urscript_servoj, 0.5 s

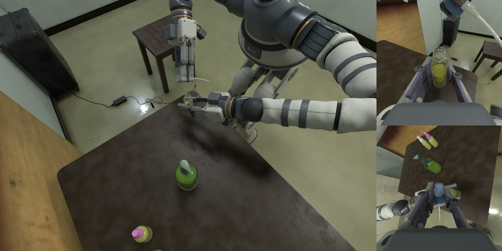R joints 145 34 85 116 88 48 -89, 448 41 208, 44 60 -66, 17 -78 -60, 22. L joints 141 58 50 125 -43 1 -47, 456 61 95, 44 -82 -38, -88 -47 0, 30. Torso joints 348. Camera 668 406 632, -26 -44 -86, -81 59 -5
servoj([2.5252, 0.5933, 1.4803, 2.0285, 1.5400, 0.8348, -1.5455]) # right
rq_move(208) # right
servoj([2.4604, 1.0152, 0.8684, 2.1828, -0.7535, 0.0126, -0.8219]) # left
rq_move(191) # left
set_torso([0.348])

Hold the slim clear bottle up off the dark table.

servoj([2.4348, 0.8118, 1.4641, 2.2283, 1.0116, 0.4996, -1.8127]) # right
rq_move(225) # right
servoj([2.4381, 0.9096, 0.8921, 2.1719, -0.7364, 0.0563, -0.8096]) # left
rq_move(212) # left
